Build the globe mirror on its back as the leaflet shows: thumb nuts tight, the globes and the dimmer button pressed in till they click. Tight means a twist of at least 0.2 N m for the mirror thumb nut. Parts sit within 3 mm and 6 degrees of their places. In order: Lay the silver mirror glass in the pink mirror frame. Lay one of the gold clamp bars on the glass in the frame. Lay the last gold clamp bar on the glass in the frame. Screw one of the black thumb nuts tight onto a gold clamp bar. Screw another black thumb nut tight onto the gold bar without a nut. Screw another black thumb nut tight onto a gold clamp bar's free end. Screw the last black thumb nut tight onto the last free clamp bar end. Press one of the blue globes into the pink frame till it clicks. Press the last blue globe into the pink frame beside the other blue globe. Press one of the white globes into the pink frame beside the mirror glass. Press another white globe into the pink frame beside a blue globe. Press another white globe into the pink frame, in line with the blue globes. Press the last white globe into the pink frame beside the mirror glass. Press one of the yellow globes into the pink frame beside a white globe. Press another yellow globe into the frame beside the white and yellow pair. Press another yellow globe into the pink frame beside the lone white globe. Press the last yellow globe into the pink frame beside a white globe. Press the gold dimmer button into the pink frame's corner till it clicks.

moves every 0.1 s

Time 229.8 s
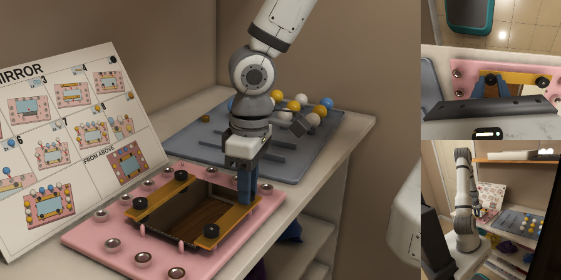C524 R515606419501600500451500413026e566469421

R500500500500559500500
R500500500500559500500
R500500500500559500500
R500500499500559500500
R500500499500559500500
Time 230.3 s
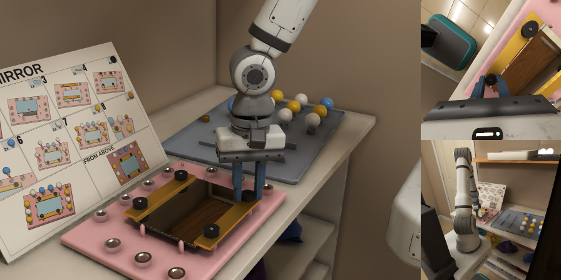C524 R515606419501600500400501498026e566469421

R500500499500559500500
R500500499500560500500
R499500499500560500500
R499500500500559500500
R499500500500559500500
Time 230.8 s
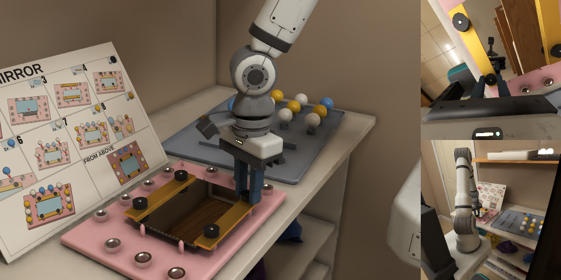C524 R515606419501600500448500585026e566469421

R499500500500559500500
R499500500500559500500
R499500500500559500500
R499500500500559500500
R499500500500559500500
